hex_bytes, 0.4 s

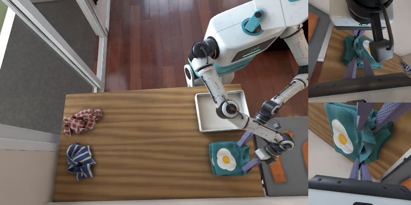R 440 1028 -74, -44 73 -52, 84 54 4, 8. L 435 1028 59, -47 52 -71, -72 -69 -4, 23. Base. Camera 1899, -7 95 30, 100 7 0

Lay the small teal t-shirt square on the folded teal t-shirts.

8047A57EE7FE7F9800C4C8068567EB800800800C45800800800
